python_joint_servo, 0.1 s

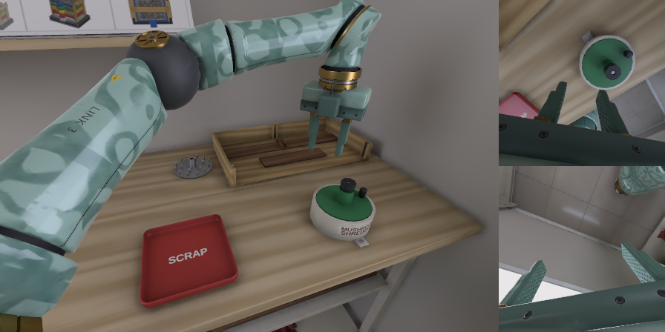R joints 124 15 64 107 18 127 6, 207 -580 1108, 0 0 -100, 0 100 0, 110. L joints 125 23 -103 61 -110 119 2, 618 185 1069, 0 0 -100, 9 -100 0, 44. Torso joints 244. Base. Head 37 33. Camera 179 53 1298, 67 50 -54, 60 -80 0
right.servo_j([2.171, 0.255, 1.119, 1.862, 0.319, 2.209, 0.108])
right.gripper.move(0.110)
left.servo_j([2.184, 0.394, -1.805, 1.062, -1.916, 2.077, 0.030])
left.gripper.move(0.044)
torso.move(0.244)
base.move(0.000, 0.000, 0.000)
head.move(0.639, 0.572)

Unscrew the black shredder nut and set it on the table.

right.servo_j([2.171, 0.255, 1.119, 1.861, 0.319, 2.209, 0.108])
left.servo_j([2.176, 0.308, -1.835, 0.967, -1.876, 2.052, -0.400])
